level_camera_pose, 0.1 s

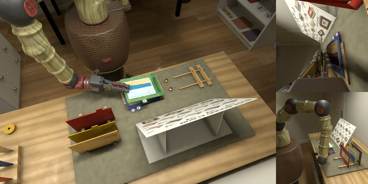R -91 744 471, 98 15 -11, -15 99 -5, 4. Base. Camera 831, -3 85 52, 100 4 0
R477686368598515489485599495004 B500500500

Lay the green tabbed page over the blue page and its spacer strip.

R477687368598514489485599495000
